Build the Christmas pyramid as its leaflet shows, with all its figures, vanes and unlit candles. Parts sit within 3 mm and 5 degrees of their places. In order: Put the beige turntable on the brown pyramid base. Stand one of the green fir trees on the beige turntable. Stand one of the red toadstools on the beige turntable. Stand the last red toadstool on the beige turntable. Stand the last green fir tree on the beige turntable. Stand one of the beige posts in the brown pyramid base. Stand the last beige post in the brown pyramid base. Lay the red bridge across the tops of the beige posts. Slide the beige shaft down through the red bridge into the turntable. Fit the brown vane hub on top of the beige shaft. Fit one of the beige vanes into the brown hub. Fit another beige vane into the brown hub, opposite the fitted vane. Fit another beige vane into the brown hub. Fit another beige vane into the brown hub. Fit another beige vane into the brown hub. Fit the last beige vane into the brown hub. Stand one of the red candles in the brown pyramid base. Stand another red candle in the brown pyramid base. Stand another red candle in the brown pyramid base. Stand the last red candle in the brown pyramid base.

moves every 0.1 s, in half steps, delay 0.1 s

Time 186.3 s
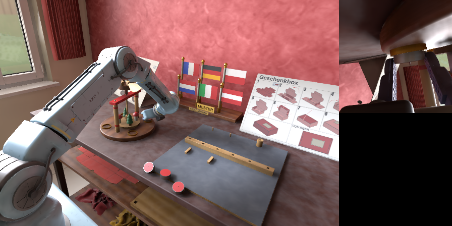C525 R482616492454564561420500440037e463533412

hold
hold
R500500500500500500506
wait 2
R500500500
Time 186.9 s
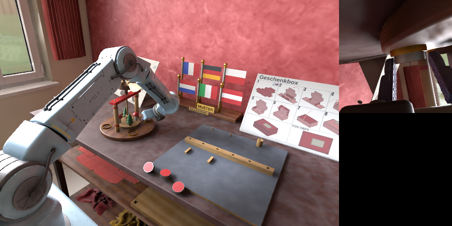C525 R482616492454564561420500440043e463533412

hold
R502500501
R503492503
R502478501
R500474500
hold
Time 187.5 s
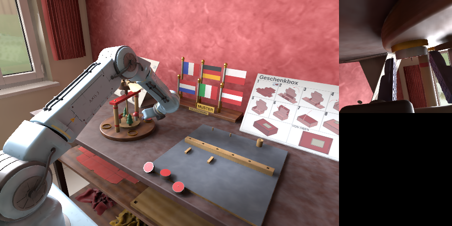C525 R482614492454564561420500440043e463533412

hold
hold
hold
R512494484500500500507
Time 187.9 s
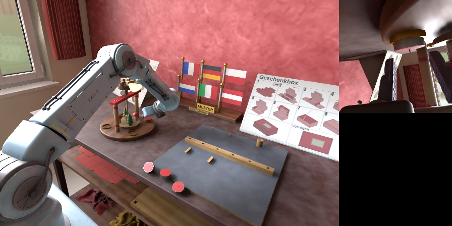C525 R482612492454564561420500440043e463532411

R525488466
R539480447
R542478438
R543472433
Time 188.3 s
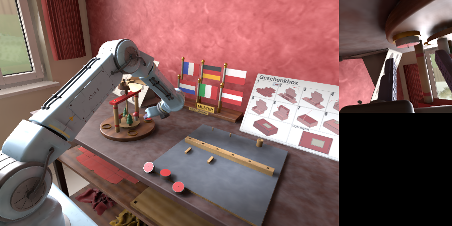C525 R488609483454564561420500440050e466528407

R541468438498502501500
R531466435496508499500
R524468424494512495500
R520484411494516493500
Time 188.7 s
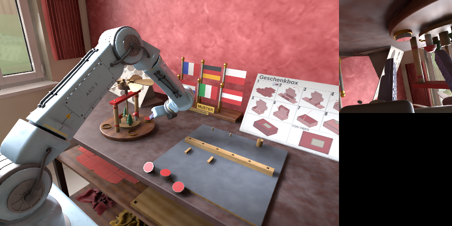C525 R496602468457566562418500443050e469519399

R524502402494520493500
R526508395494522493500
R525508393494522493500
R524510395494522493500
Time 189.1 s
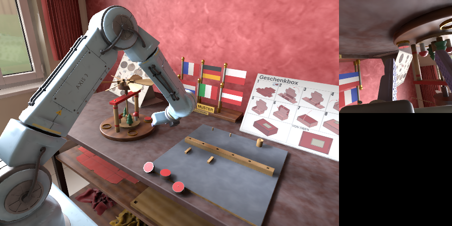C525 R501602446470570565410502456050e467508388

R526510395494522495500
R526510395496522495500
R526510395498522494500
R525510397498522494500
